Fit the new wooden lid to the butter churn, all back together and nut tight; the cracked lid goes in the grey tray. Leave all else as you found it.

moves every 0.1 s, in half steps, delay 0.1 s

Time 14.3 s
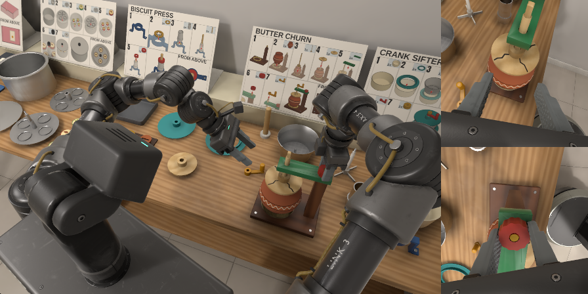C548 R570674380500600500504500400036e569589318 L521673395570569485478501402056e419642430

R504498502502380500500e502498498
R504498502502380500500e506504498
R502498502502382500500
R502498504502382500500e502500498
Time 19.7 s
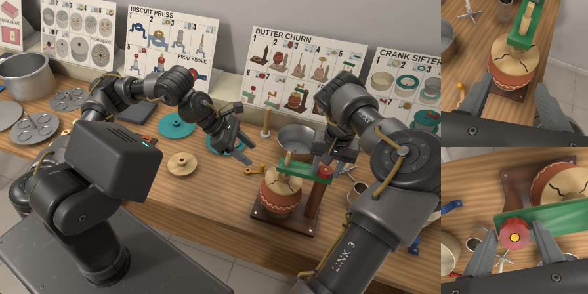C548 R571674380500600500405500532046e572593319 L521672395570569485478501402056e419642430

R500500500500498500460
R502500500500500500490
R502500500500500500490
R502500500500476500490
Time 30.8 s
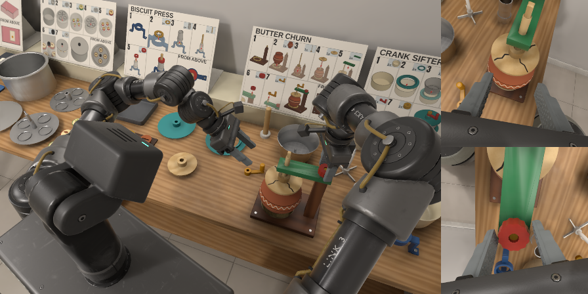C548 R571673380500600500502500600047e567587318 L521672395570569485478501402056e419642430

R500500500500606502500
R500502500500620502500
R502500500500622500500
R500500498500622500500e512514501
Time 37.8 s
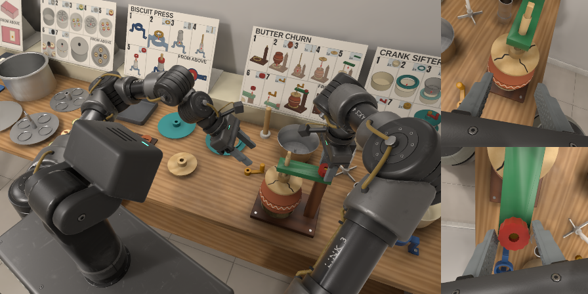C548 R571673380500600500501500600046e567587318 L521672395570569485478501402056e419642430

R498498500500508500500
R498498500500546500500
R500500500500588500500
R500502500500612500500
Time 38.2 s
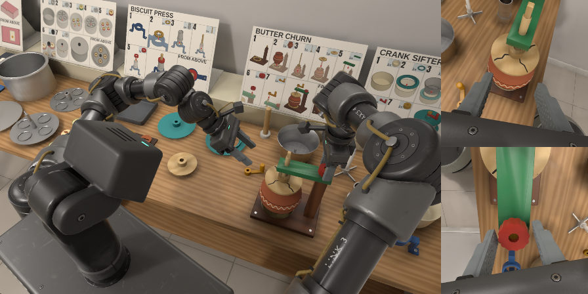C548 R570673380500600500529500596046e568589318 L521672395570569485478501402056e419642430

R502500500500618500500
R500500498500620500500e514518499
R500500498500620500500e508510498
R500500500500620500500e502500498
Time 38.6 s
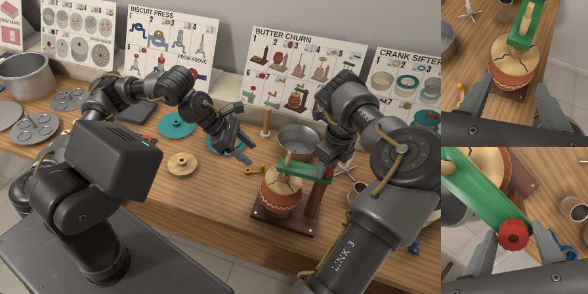C548 R571673380500600500590500544046e571592318 L521672395570569485478501402056e419642430

R500498500500618500500e502500498
R500498500500618500500e502498498
R500500500500618500500e500500498
R500500500500618500500e502500498
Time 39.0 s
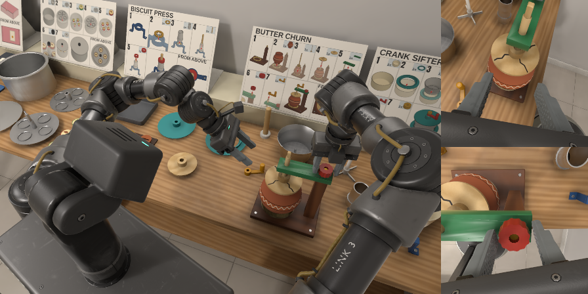C548 R571673380500600500597501476046e571592318 L521672395570569485478501402056e419642430

R498500500500620500500e500500498
R500500500500620500500e500500500
R500500500500620500500e500500500
R500500500500620500500e500500500
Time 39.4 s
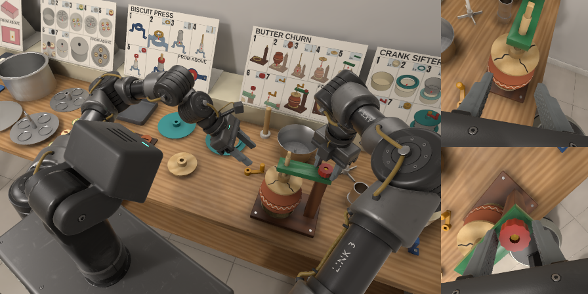C548 R571673380500600501548501412046e571592318 L521672395570569485478501402056e419642430

R500500500500618500500e500500500
R500500498500620502500e498498500
R500500500500620502500e500500500
R500500498500620500500e498498500
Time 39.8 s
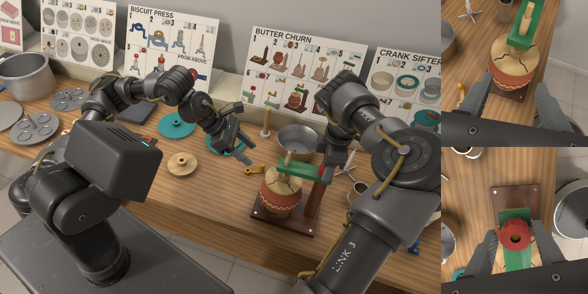C548 R571673380500600501470501405046e571592318 L521673395570569485478501402056e419642430

R500500500500618500500e498498502
R500500500500618500500e498502502
R500498500500618502500e498500502
R500500500500620502500e500502502
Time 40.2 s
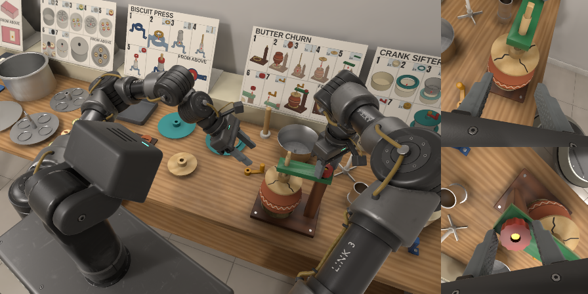C548 R571673380500600500406500466046e571592318 L521672395570569485478501402056e419642430

R500498500500618500500e498500502
R500500498500620500500e498500502
R498500498500614500500e500500500
R500500500500574500500
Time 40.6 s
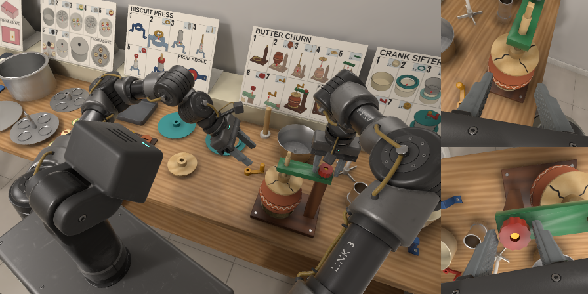C548 R571673380500600500410500544046e571592318 L521672395570569485478501402056e419642430

R500500500500532500500
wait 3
R500500500500498500460
R500500500500500500460
R500500500500500500460
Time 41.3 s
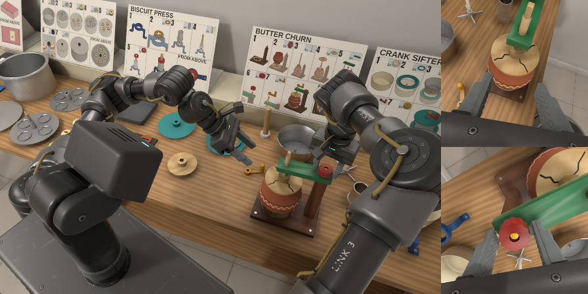C548 R571673380500600500417500556046e571592319 L521672395570569485478501402056e419642430

hold
R500498498500500500490
R500498498500500500490
R500498498500476500490
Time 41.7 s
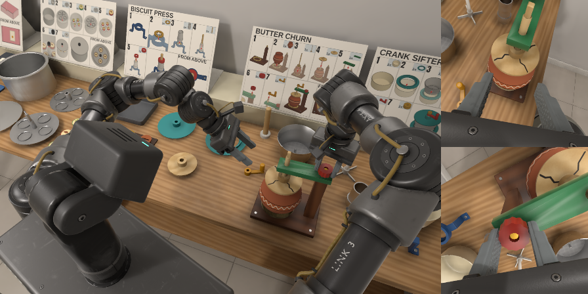C548 R571673380500600500417500556036e571592319 L521672395570569485478501402056e419642430

R500498498500432500500
R500498500500398500500e486478497
R500498500500382500500
R500498498500380500500e490484497
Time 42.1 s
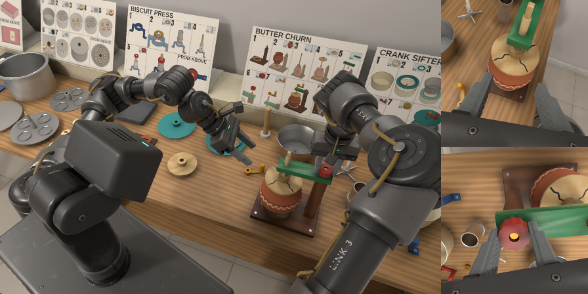C548 R570673380500600500401500511036e570590318 L521672395570569485478501402056e419642430

R502498498500380500500
R502498498500380500500e498494498
R502498500500380498500e500500500
R502498500500382498500e504504500
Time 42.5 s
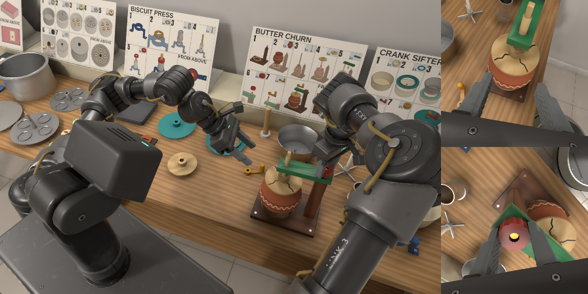C548 R570673380500600500424500435036e568588318 L521672395570569485478501402056e419642430

R504496500500382500500
R504496500500380500500e500498498
R504496500502380498500
R502496502502380498500e502500498
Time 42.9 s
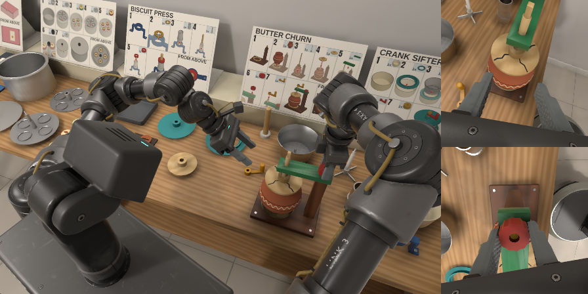C548 R570673380499600500505500400036e568588318 L521672395570569485478501402056e419642430

R502496502502380498500e504504500
R502496502502380500500
R502496502502380500500e500498498
R502496502502382500500e502498496
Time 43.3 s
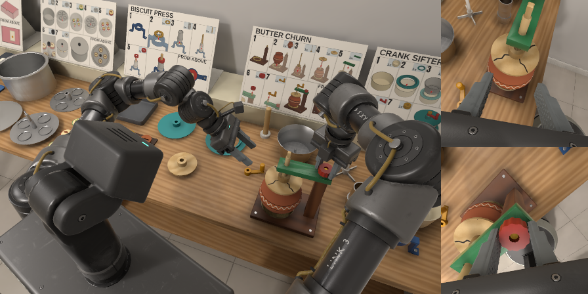C548 R570673380500600500576500436036e568588318 L521672395570569485478501402056e419642430

R502496502502382500500e502498498
R502494502502380500500e502498498
R502494502502380500500e502500498
R502494502502382500500e500498498
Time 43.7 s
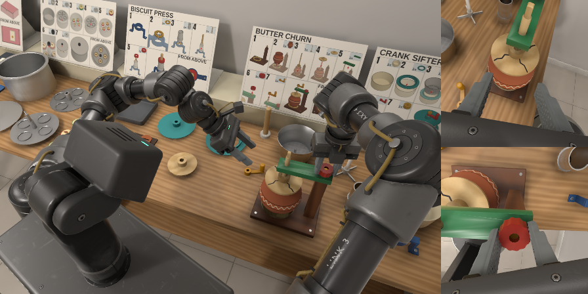C548 R570673380500600500600500501036e568588318 L521672395570569485478501402056e419642430

R500494502502380502500e500500498
R500494502502380502500e500498500
R500494502502380500500e498496500
R500494502500380500500e498498500
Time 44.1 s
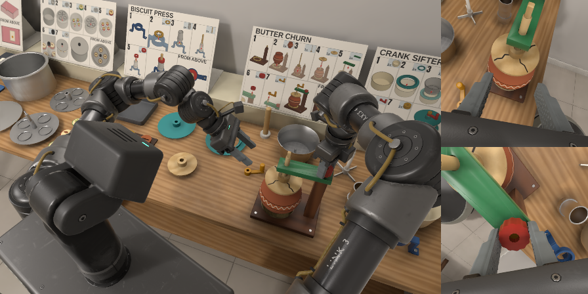C548 R571673380500600500561500580036e568588318 L521672395570569485478501402056e419641430

R500494502500380500500
R500494502500404500500
R500498500502448500500
hold
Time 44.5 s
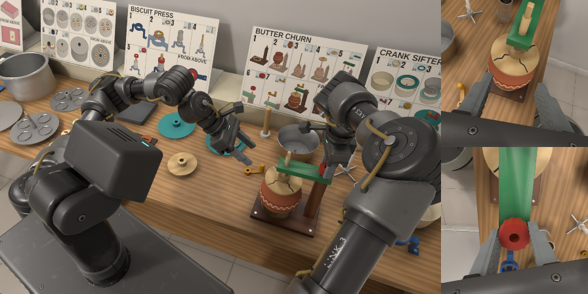C548 R571672380500600500504500600036e567587318 L521672395570569485478501402056e419642430

R500500500500498500500
hold
hold
R500480498500502500500
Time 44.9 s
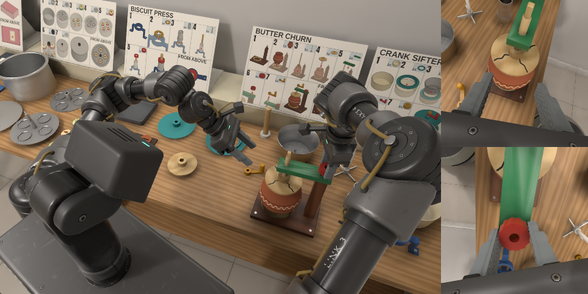C548 R571672380500600500501500600036e567586318 L521672395570569485478501402056e419642430

R504460494500508500500
R518452473500528500500
R535462446500552500500
R549492425500570502500
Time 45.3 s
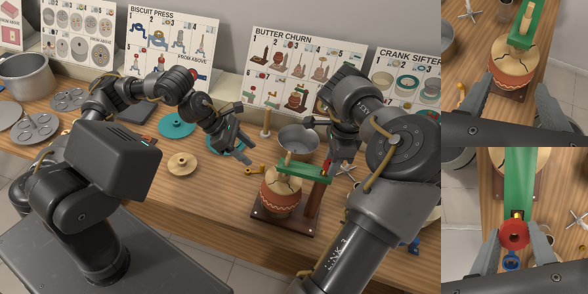C548 R574664375500600500519500598036e569582312 L521672395570569485478501402056e419642430

R557524414500578502500
R555558418500580500500
R548578431498580500500
R535594446498582500500
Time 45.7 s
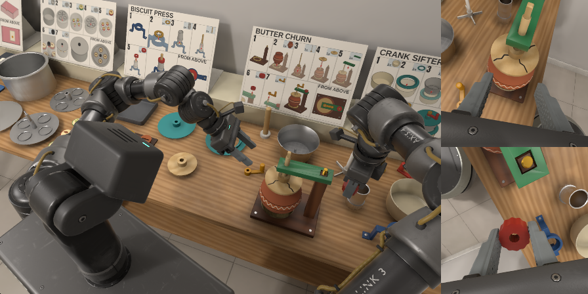C548 R583671361500600501561500579036e580586301 L521672395570569485478501402056e419642430

R525604458500582500500
R518612471500580500500
R515614481500580500500
R509614489500580500500
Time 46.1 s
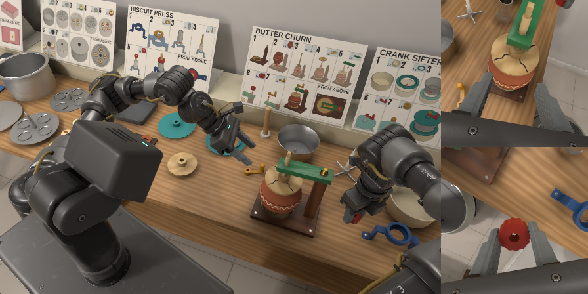C548 R588692353499600500594501534036e592600295 L521672395570569485478501402056e419642430

R504616494500582500500
R500618496500582500500e517582513
R500616500502578500500e511580515
R500602500502564500500
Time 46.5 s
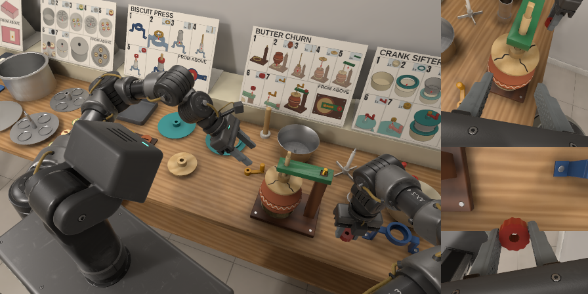C548 R588715352499600500598501480036e597617297 L521672395570569485478501402056e419642430

R500588500500548500500
R498564500500526500500
R500542500
R500520500
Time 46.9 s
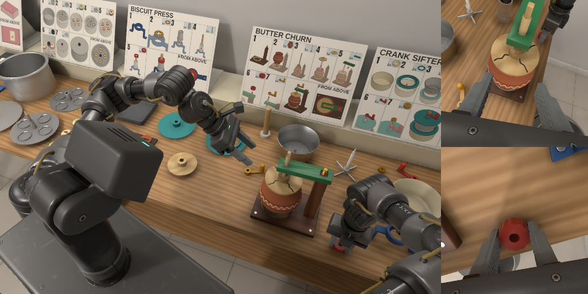C548 R588732352499600500588501453036e597630300 L521672395570569485478501402056e419642430

hold
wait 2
R500500500500500500500
hold
hold
